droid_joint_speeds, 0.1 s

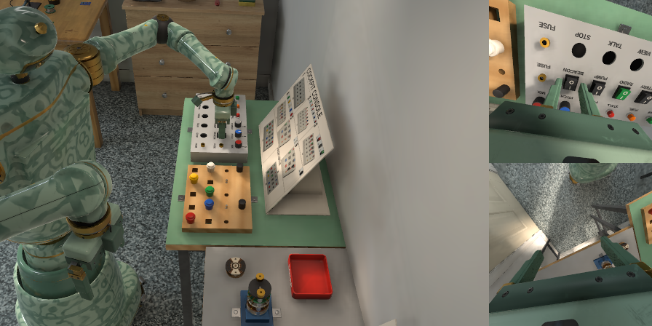R joints 148 59 -120 111 -102 115 -172, 424 -308 260, 0 0 -100, 0 100 0, 110. L joints 99 74 -100 108 116 -97 80, 439 403 45, -1 1 -100, -28 96 1, 33. Torso joints 298. Base. Camera 763 -707 969, -16 72 -68, 96 26 5

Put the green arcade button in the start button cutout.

[0.01, 0.01, 0.00, 0.00, 0.00, 0.00, 0.00, 0.00, 0.05, 0.00, 0.01, 0.04, 0.06, -0.07, 0.06, 0.70, 0.000, 0.000, 0.000, 0.00]
